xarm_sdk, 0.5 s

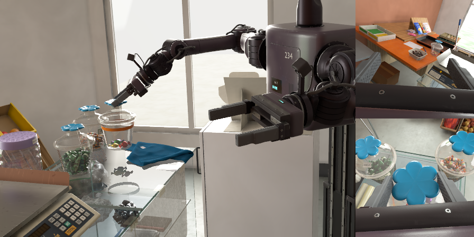R 497 -546 218, 76 -27 -59, -33 -94 1, 73. L 513 447 377, 100 -2 -7, -2 -99 13, 110. Base. Camera 883 1260 638, -31 -91 -26, -94 34 -6
right.set_servo_cartesian([497.4, -546.5, 218.4, 179.4, -53.7, -18.9])
right.set_gripper_position(561)
left.set_servo_cartesian([512.9, 447.0, 376.6, 119.0, -81.5, 59.9])
left.set_gripper_position(850)
base.move(0.0, 0.0, 0.0)

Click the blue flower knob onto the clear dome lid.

right.set_servo_cartesian([550.7, -563.2, 186.2, 180.0, -53.8, -19.4])
right.set_gripper_position(502)
left.set_servo_cartesian([514.1, 446.8, 376.2, 119.5, -81.4, 59.4])
base.move(0.0, 0.1, 0.0)
